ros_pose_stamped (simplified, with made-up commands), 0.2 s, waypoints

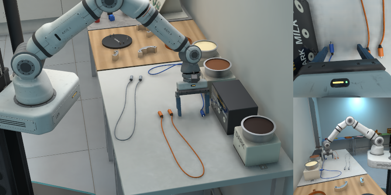R 667 123 17, 15 -31 -94, -90 -43 0, 97. Base. Camera 991 -1408 1074, -27 80 -54, 95 30 -3
pose: {position: {x: 0.6669, y: 0.1234, z: 0.0169}, orientation: {x: 0.834, y: -0.524, z: 0.147, w: 0.093}}
gripper: {position: 0.0971}
base: {forward: 0.0000, left: 0.0000, turn_left: 0.000}

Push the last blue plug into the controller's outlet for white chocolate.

pose: {position: {x: 0.6670, y: 0.1231, z: 0.0165}, orientation: {x: 0.834, y: -0.524, z: 0.147, w: 0.093}}
gripper: {position: 0.0571}
base: {forward: 0.0001, left: 0.0000, turn_left: 0.000}
